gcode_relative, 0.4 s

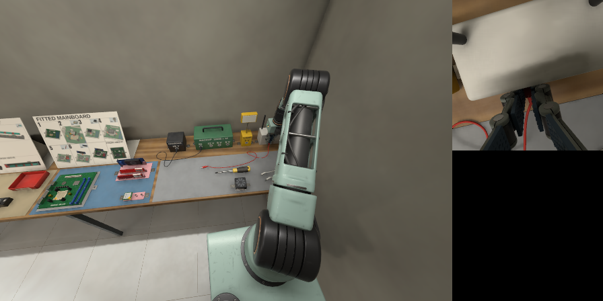R 602 -253 52, 14 1 -99, -5 -100 -1, 10. Camera -8 124 752, 63 -10 -77, -16 -99 0

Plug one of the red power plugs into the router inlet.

G91 G1 X-14.8 Y1.6 Z0.2 A0.0 B0.0 C0.0 S0.0
